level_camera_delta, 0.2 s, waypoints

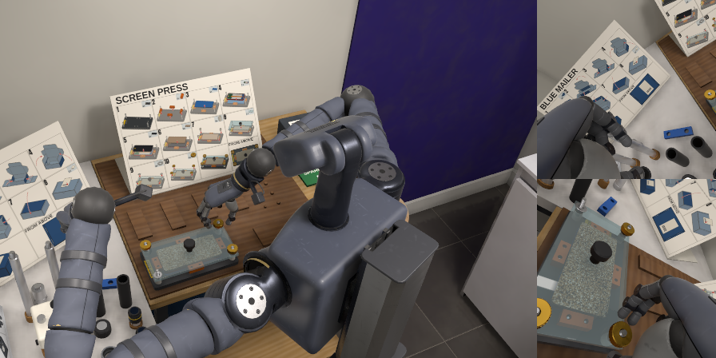R -42 1243 1146, 0 100 0, -99 0 -14, 38, tips 15 21 124, 23 73 125, 6 73 125, -10 41 62, -22 39 58. L -286 990 846, 0 100 0, 54 0 -84, 14, tips 15 -27 124, 15 -67 125, 6 -43 74, -10 -40 66, -21 -39 60. Base. Camera 1311, 5 68 73, 100 -7 0

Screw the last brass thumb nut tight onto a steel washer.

R500500500501500500501t500500500i500501500m500500500r500500502l500500502 L500500500500501500500t500500500i500500500m500500499l501500500 B500500500
